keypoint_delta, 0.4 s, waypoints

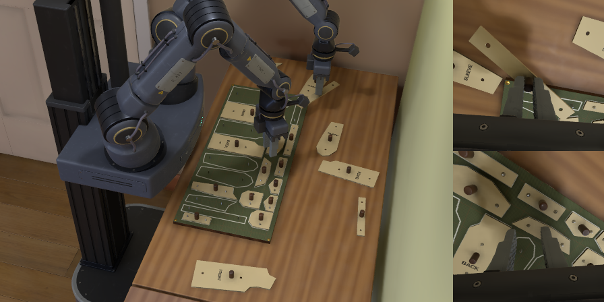R 125 1219 1313, 1 100 0, 36 0 -93, 30. L 286 1219 1575, 0 100 0, -15 0 -99, 11. Base. Camera 1294, 0 68 73, 100 0 0

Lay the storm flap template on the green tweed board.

R469500390502500502499501501 L410500369494500513502500489 B500500500
